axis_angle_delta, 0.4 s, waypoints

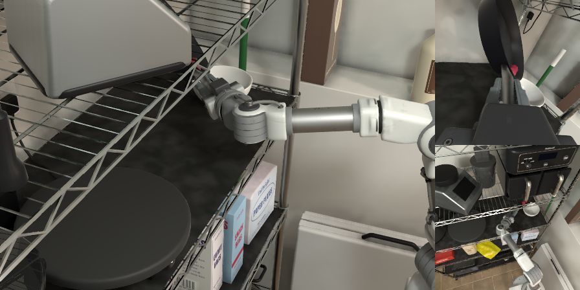R 594 -19 145, 70 -70 -15, -64 -71 30, 21. Camera 93 1087 801, 32 -76 -56, -92 -40 2

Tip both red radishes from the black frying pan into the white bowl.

position: -2.8 -2.0 -0.9; rotation: 0.49 -0.82 0.29 18.5; gripper: 0.1
